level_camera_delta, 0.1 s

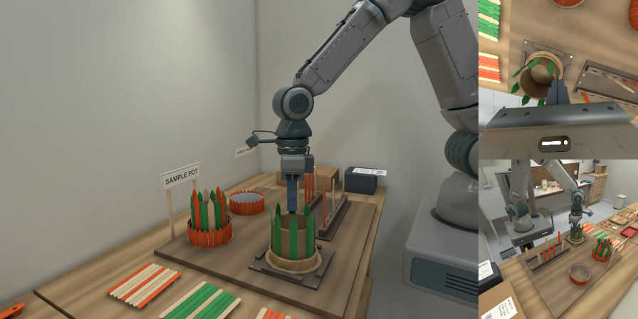R 110 235 584, 0 100 1, 16 -1 99, 1. Camera 363, -1 21 98, 100 4 0

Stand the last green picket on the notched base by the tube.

R500500500500500500499
